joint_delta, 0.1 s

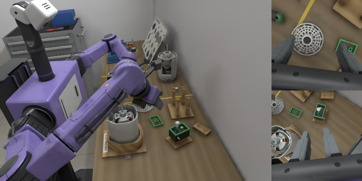R joints 123 58 86 106 93 87 -31, 502 -146 318, 31 49 -82, 84 -54 0, 30. L joints 103 63 87 132 40 117 59, 435 226 133, 30 18 -94, 52 -86 0, 92. Torso joints 642. Base. Camera 522 -729 763, -12 83 -55, 99 8 -9

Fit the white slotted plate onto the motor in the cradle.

L480503484497475530601500 B500500500
